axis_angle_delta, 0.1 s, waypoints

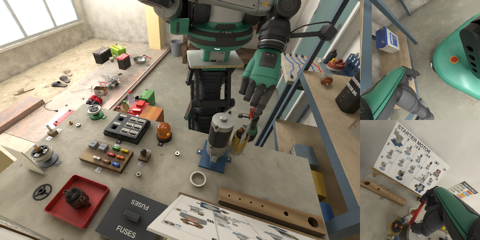R 531 -23 1165, 0 1 -100, 88 -47 0, 37, tips 14 11 124, 15 83 125, 6 44 74, -10 40 66, -21 39 59. L 52 312 489, -48 2 -88, -88 1 48, 96, tips 15 12 123, 21 -106 124, 4 -106 125, -13 -107 122, -28 -104 102. Base. Camera 863 -255 1447, -71 6 -70, 7 100 1

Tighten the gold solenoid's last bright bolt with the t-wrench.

right position: 0.0 0.0 0.1; rotation: 0.02 0.00 -1.00 12.0; gripper: 2.3; thumb: 1.8 0.6 -0.1; index: -0.5 -0.3 0.0; middle: 0.0 0.0 0.0; ring: 0.0 0.0 0.0; little: 0.0 0.0 -0.1
left position: 0.0 0.0 0.0; rotation: 0.05 -0.59 0.81 0.7
base: 0.0 -0.1 0.0
